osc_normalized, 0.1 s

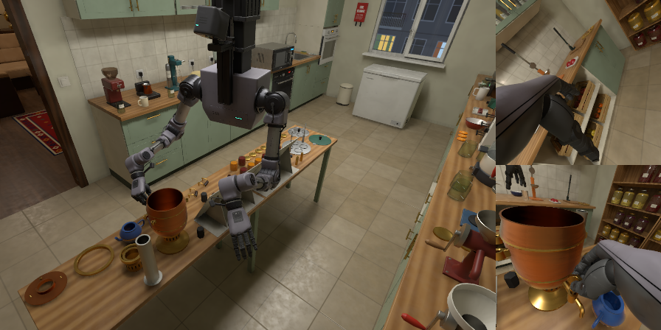R 399 -268 199, -9 46 -88, 92 37 10, 2, tips 14 38 124, 21 56 125, 5 54 125, -12 43 56, -28 40 51. L 540 286 319, 4 25 -97, -83 -53 -17, 96, tips 15 12 123, 26 -105 124, 5 -106 125, -16 -106 122, -40 -102 103. Base. Camera 1139 556 1117, -77 -32 -55, -41 91 4

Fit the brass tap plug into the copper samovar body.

[0.001, 0.001, -0.009, 0.000, 0.000, 0.000, 1.00, 0.000, 0.000, 0.000, 0.000, 0.000, 0.000, 0.000, 0.000, 0.000, 0.000, 0.000, 0.000, 0.000, 0.000, 0.000, 0.000, 0.000, 0.000, 0.000, 0.000, 0.000, -1.00, 0.000, 0.000, 0.000, 0.000, 0.000, 0.000, 0.000, 0.000, 0.000, 0.000, 0.000, 0.000, 0.000, 0.000, 0.000, 0.000, 0.000, 0.000]
